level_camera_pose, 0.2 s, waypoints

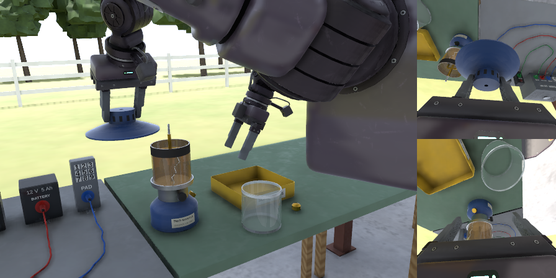R 63 248 858, -43 90 -11, 23 -1 -97, 110. L -179 110 671, -24 88 42, -86 0 -50, 53. Base. Camera 452, -1 25 97, 100 4 0
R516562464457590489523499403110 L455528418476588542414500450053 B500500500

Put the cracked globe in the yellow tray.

R509558463449586495510500400110 L455528418477588542413500451047
